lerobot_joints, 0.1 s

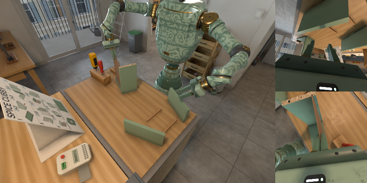R joints 112 31 -121 75 147 -52 151, 615 -127 234, 21 51 -84, 92 -38 0, 2. L joints 59 63 -48 73 136 -85 -43, 551 390 193, 29 -62 -73, 91 42 1, 44. Torso joints 349. Base. Camera 1095 596 704, -51 -52 -68, -71 70 -1
{"right_j1.pos": 111.8, "right_j2.pos": 30.6, "right_j3.pos": -121.3, "right_j4.pos": 74.9, "right_j5.pos": 146.7, "right_j6.pos": -52.2, "right_j7.pos": 151.2, "right_grip.pos": 2, "left_j1.pos": 58.7, "left_j2.pos": 62.7, "left_j3.pos": -48.3, "left_j4.pos": 72.7, "left_j5.pos": 136.1, "left_j6.pos": -85.5, "left_j7.pos": -42.9, "left_grip.pos": 40, "t1.pos": 349.1, "forward.pos": 0.0, "left.pos": 0.0, "turn_left.pos": 0.0}

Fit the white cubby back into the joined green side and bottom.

{"right_j1.pos": 111.5, "right_j2.pos": 30.6, "right_j3.pos": -121.0, "right_j4.pos": 74.4, "right_j5.pos": 146.8, "right_j6.pos": -52.4, "right_j7.pos": 150.8, "right_grip.pos": 0, "left_j1.pos": 58.7, "left_j2.pos": 62.7, "left_j3.pos": -48.3, "left_j4.pos": 72.7, "left_j5.pos": 136.1, "left_j6.pos": -85.5, "left_j7.pos": -42.9, "left_grip.pos": 40, "t1.pos": 349.1, "forward.pos": 0.0, "left.pos": 0.1, "turn_left.pos": 0.0}
